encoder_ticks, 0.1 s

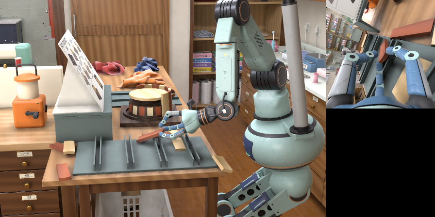R joints -50 30 133 -110 73 -16, 405 206 71, 89 -27 -37, -37 5 -93, 27, tips 0 -15 143, 24 9 145, -23 9 146. Torso joints 180. Base. Camera 464 1737 633, -4 -95 -30, -100 4 0
1476,2391,3566,798,2874,1868,27,0,-15,143,24,9,145,-23,9,146,180,0,0,2048

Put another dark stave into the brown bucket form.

1475,2391,3566,798,2874,1868,13,0,-14,143,12,7,141,-11,7,142,180,0,0,2048
